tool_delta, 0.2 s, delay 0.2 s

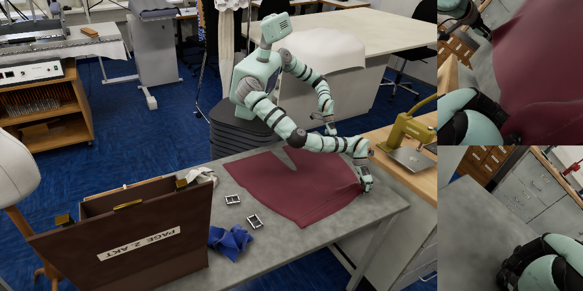R 630 926 879, 0 100 0, 15 0 -99, 0, tips 13 47 96, 20 43 101, 4 51 102. L 586 923 1225, 0 100 -1, -34 1 94, 0, tips 13 -39 99, 15 -51 104, 3 -49 103. Base. Camera 935, -1 61 80, 100 2 0

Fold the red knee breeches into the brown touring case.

R501496503500500500500t503515491i497487494m500489497 L498496503499500500500t505476487i502521491m501508497
